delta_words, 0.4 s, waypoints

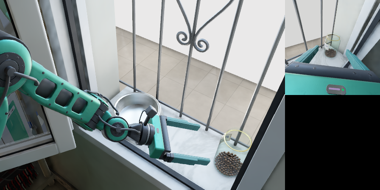R 184 700 514, 94 33 7, 7 0 -100, 119. Camera 840, 1 69 72, 100 -1 0

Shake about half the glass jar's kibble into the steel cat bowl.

R right 66 down 28 away 6 cw 2 tipright 4
